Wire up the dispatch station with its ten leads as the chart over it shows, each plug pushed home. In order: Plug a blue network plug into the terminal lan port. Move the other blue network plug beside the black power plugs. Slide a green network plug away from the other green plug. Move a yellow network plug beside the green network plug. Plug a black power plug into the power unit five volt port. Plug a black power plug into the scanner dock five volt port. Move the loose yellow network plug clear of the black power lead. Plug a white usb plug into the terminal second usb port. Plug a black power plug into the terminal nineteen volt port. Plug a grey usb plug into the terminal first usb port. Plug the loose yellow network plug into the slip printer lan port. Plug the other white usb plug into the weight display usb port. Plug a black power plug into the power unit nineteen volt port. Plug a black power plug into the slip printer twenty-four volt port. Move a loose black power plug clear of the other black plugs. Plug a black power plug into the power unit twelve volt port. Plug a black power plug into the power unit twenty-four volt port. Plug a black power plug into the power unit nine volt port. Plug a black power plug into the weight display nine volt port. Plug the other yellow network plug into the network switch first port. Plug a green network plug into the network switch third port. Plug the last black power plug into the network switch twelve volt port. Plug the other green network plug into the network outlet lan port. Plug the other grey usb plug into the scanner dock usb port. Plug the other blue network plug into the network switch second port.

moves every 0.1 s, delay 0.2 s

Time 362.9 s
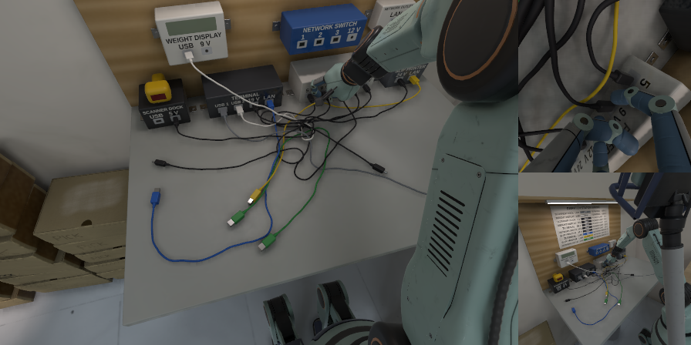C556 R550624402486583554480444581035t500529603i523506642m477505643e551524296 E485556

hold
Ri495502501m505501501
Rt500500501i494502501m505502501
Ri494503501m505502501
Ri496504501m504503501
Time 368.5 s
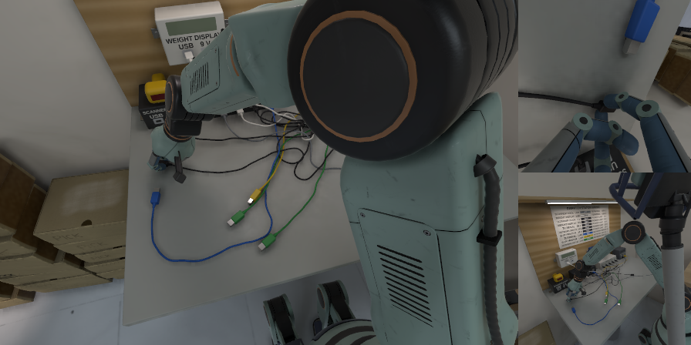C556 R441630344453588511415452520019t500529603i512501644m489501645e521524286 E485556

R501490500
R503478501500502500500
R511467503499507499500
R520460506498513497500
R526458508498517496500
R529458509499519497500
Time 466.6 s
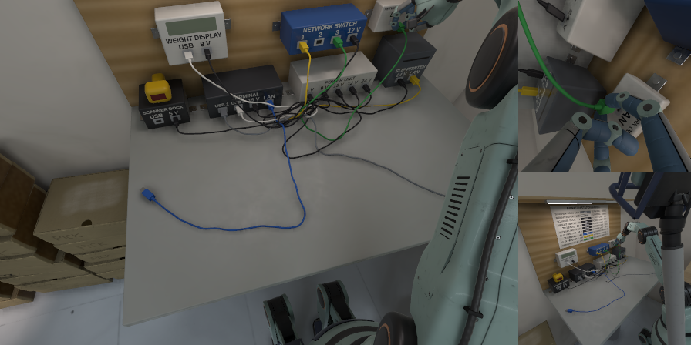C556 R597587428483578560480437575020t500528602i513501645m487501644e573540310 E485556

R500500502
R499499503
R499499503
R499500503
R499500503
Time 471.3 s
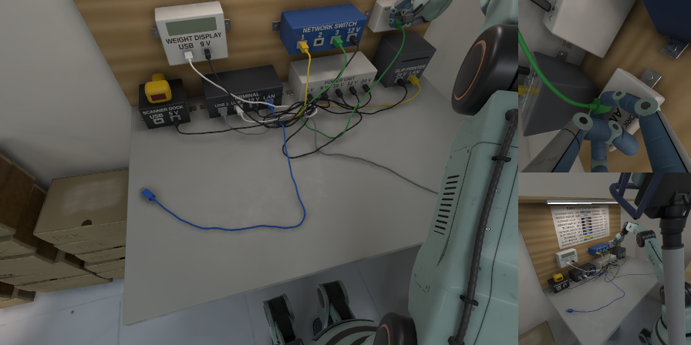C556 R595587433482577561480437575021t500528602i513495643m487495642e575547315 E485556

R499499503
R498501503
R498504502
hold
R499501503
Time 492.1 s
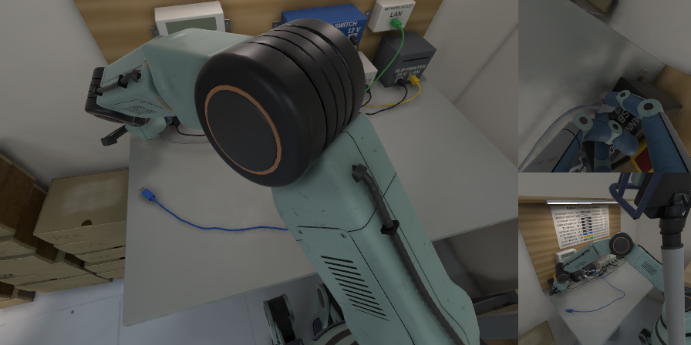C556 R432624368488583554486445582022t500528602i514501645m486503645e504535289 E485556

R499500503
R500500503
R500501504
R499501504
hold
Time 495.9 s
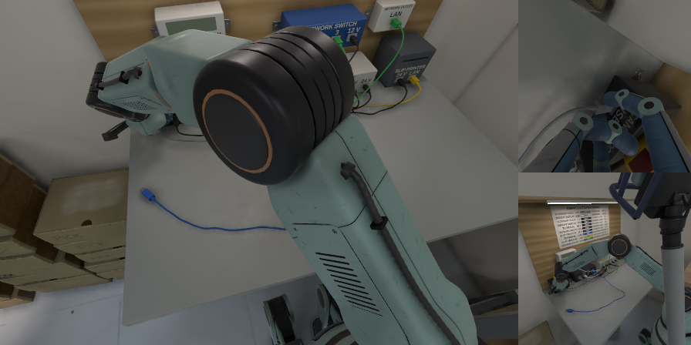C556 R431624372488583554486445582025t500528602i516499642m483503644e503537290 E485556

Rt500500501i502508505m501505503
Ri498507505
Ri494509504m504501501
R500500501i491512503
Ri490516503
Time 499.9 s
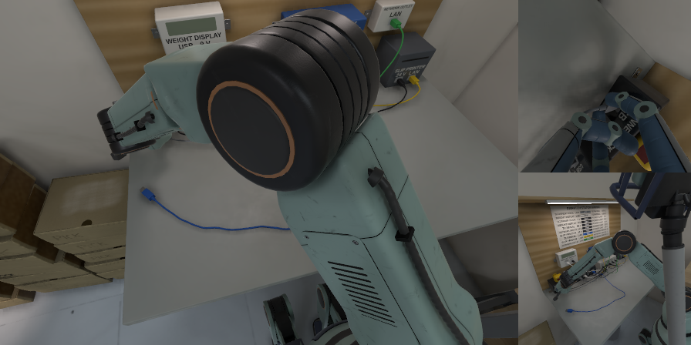C556 R433625368483571568482430569021t500528603i513501648m486499645e505533287 E485556

hold
hold
R499502501
R501503495
R501502497
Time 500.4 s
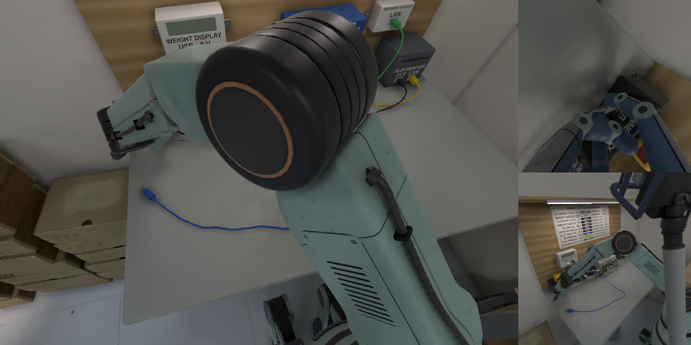C556 R433625368483571568483430569021t500528603i511502648m485499645e505533287 E485556

R500501500i501501497m505502499
Ri506502498m507501497
R499500502i509503498m510501495
Ri505502497m511501495
Ri510506498m493508499
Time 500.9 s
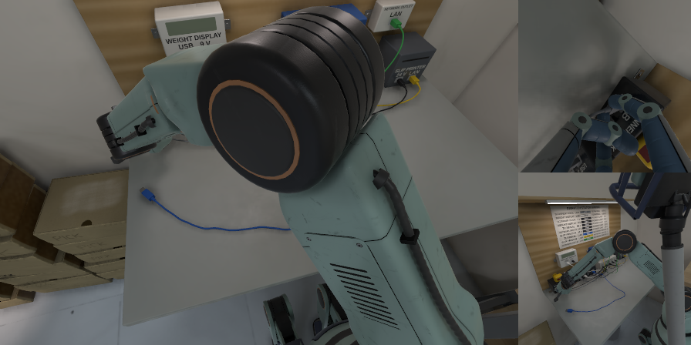C556 R434626366483571568483430569023t500528603i513507647m486506647e506532286 E485556

Ri511507499m490508499
Ri507506502m488507501
Ri499500502m483507502
Ri494497502m493501503
Ri494497500m500499502
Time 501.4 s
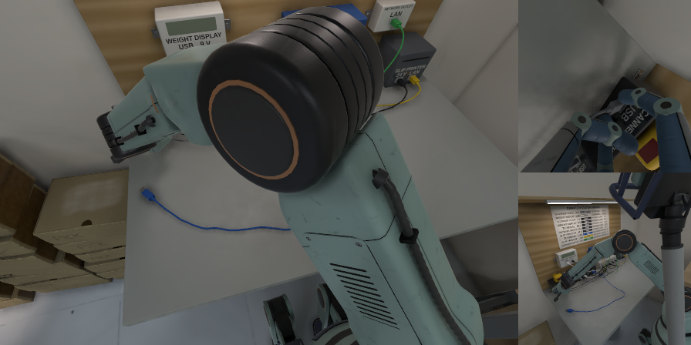C556 R433626366482571568482430569038t500528603i527515646m482512644e506532286 E485556

hold
Rm505498500
hold
hold
R501499499
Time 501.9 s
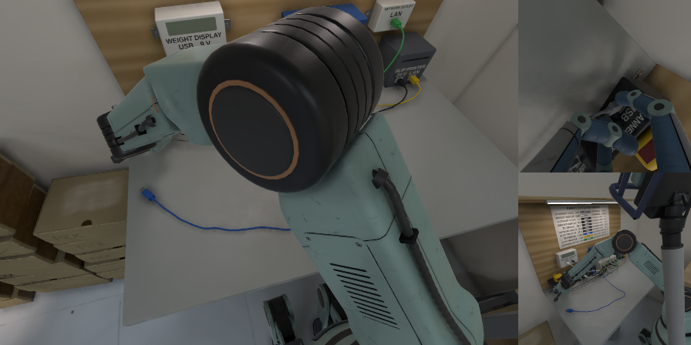C556 R433626366482571568482430569037t500528603i522512647m477513647e506532286 E485556

R503498498
hold
hold
hold
R500500500i492495500m509495500
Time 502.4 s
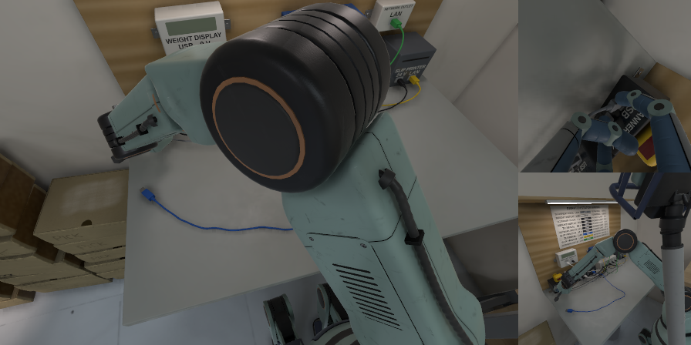C556 R434625366482571568483429569036t500528603i521512647m479512647e506531285 E485556

Ri490494501m510494501
Ri489494500m511494500
Ri489494499m509495499
Ri487493498m509496498
Ri486493496m514494495
Ri484494494m517494494
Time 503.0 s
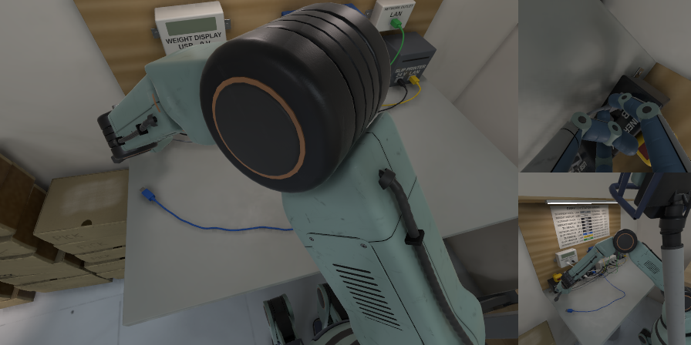C556 R434625366482571568482430569022t500528603i513506649m487506649e506531285 E485556

Ri487499496
Ri488502496m516495493
Ri487503496
hold
hold
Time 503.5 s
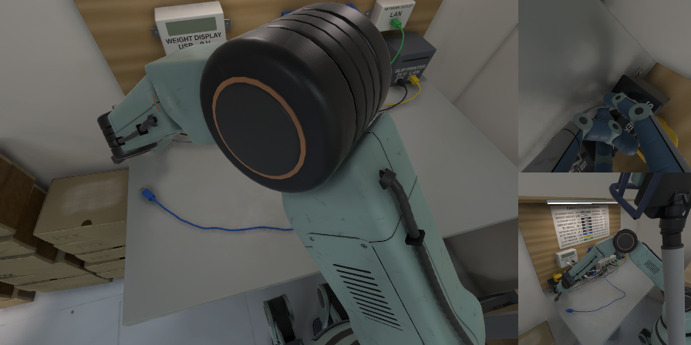C556 R434625366482571568482430569018t500528603i511501650m489504650e506531285 E485556

R499501501
R498501502
R497501503
R497501504
R498501504
R498501504
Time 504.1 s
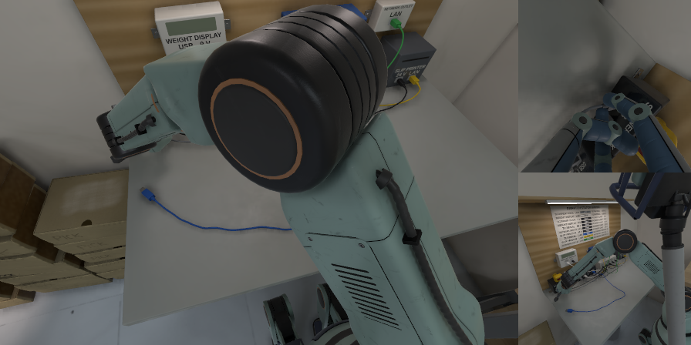C556 R433625366482571568482430569018t500528603i510500649m488503650e506532286 E485556

hold
Rm516499494
Rt500500499i488505497
hold
Ri494504496m508501495
Ri494508497m510503495
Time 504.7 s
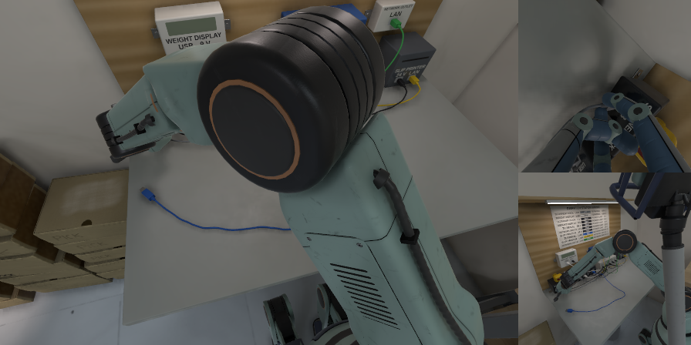C556 R433625366483571568482430569018t500528602i510499649m488501650e505532286 E485556

hold
Rt500500501i494507498m510503496
R499500503i494506498
Ri494506497
Rm509502496
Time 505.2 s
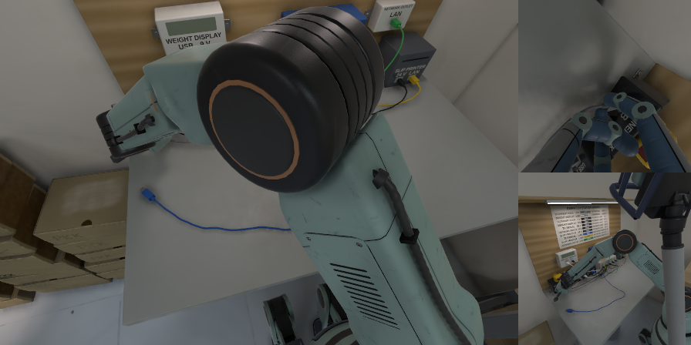C556 R433626366483571568482430569019t500528602i512500648m488502648e505532286 E485556

hold
hold
hold
R499500504
R498500506
R498499507
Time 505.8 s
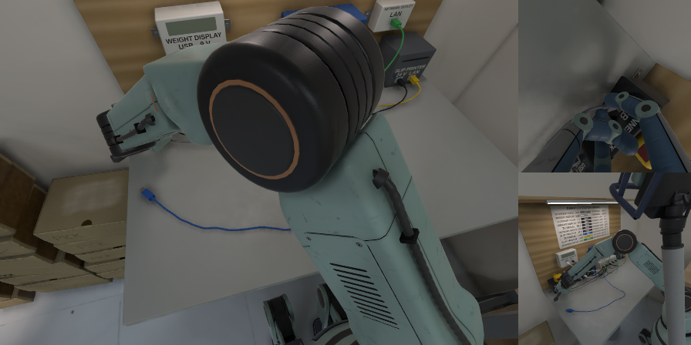C556 R433626366483571568482430569020t500528603i512501646m488502647e506532286 E485556

R498499507
R498499508
R498499508
R498501508
R498503509
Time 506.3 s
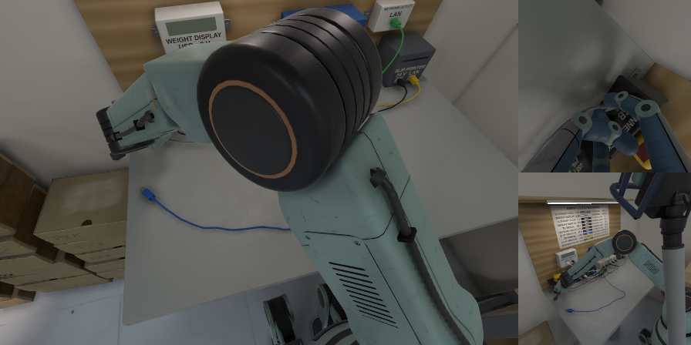C556 R433625368483571568482430569020t500528603i513500645m487499646e505533286 E485556

R498501509t500500499
R498499510
R498500511
R498503511
R498502511
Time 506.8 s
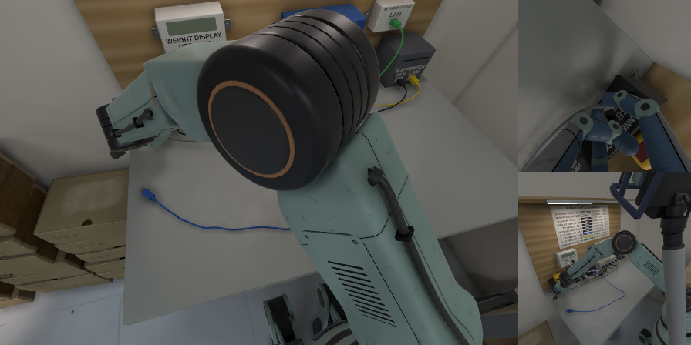C556 R432624369482571568482430569021t500528602i513497644m487496644e505533287 E485556

R498500512t500500501
R498501513
R498503513
R498502511
R498500508
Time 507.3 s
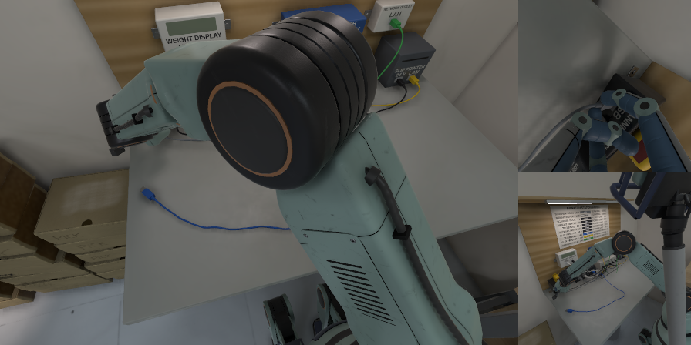C556 R432624370483571568482430569022t500528602i514495644m488492643e505533288 E485556

R498502508
R498504508
hold
R498502508
hold
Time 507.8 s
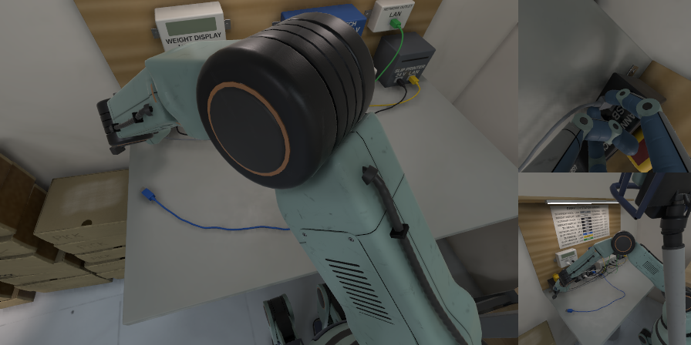C556 R432624371483571568482430569024t500528603i516500646m489490641e505534288 E485556

hold
R499502505
R500503502
R501503500
R501503500
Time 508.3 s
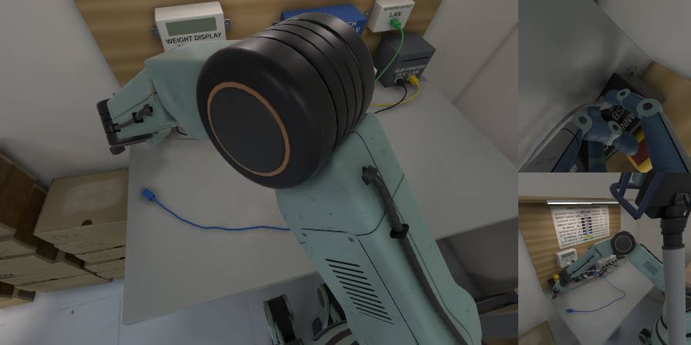C556 R432624371483571568482430569024t500528603i517501647m490490641e505534288 E485556

R500502501
hold
Rt500500499i490501496
Ri491502496
Ri506504500m492505501
Ri510506500m490505499
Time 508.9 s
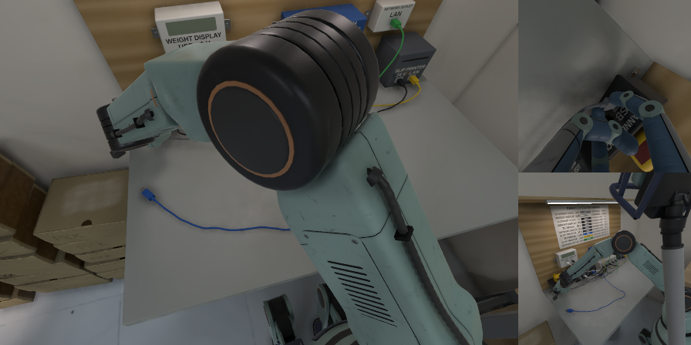C556 R433625369482571568482430569022t500528602i517507648m490496644e505533287 E485556

Rt500500501i513507501m490505499
Ri506503501m491507499
Ri498500500m492510503
Ri494499499m496510504
Ri495499498m500507503
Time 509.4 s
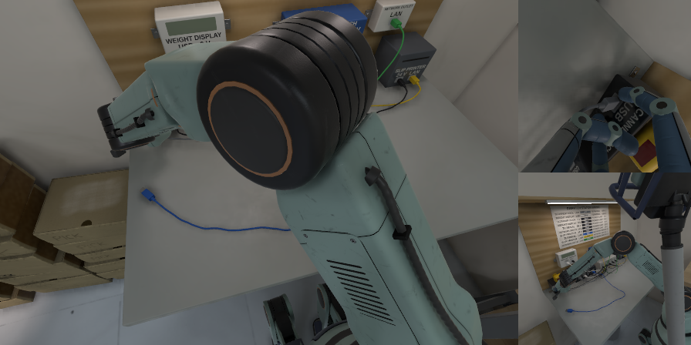C556 R432625369482571568482430569037t500528602i528513649m479503642e505533287 E485556

hold
Rm502501501
Ri499500500m501501501
hold
hold
hold
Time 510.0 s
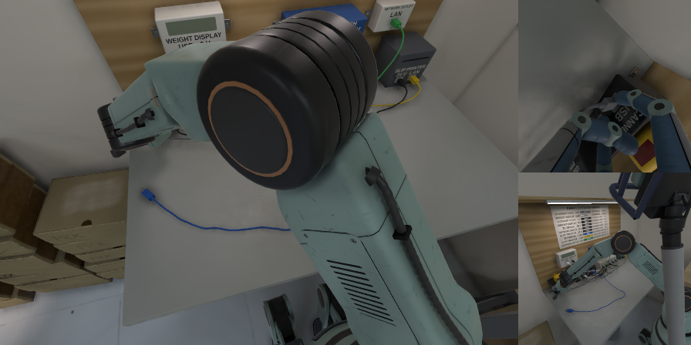C556 R433625369482571568482430569036t500528603i521512647m478512647e505533287 E485556

R502492492
R504483482499499499500
R506475472497494497500
R506472463494489495500
R507473456492484494500
R507478450490481493500
